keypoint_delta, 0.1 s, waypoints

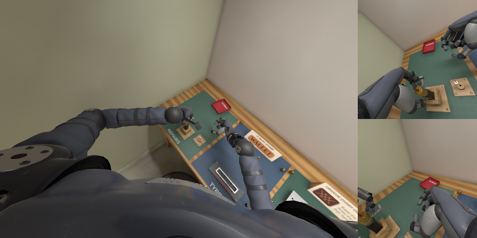R 196 613 311, -63 68 37, 50 0 86, 11, tips 17 28 107, 18 66 108, 6 43 74, -10 40 66, -22 39 60. L 44 593 332, -1 100 0, -50 -1 -87, 32, tips 16 -23 124, 24 -70 126, 6 -71 125, -10 -40 60, -22 -40 54. Base. Head 12 60. Camera 733, 0 86 50, 100 0 0

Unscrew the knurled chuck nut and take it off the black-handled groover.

R500500500503500504499500497t500500500i500499500m500500500r500500499l501501499 L500500501482499530521499468t500501500i499500500m500500500r500500503l500501506 B500500500 E499499
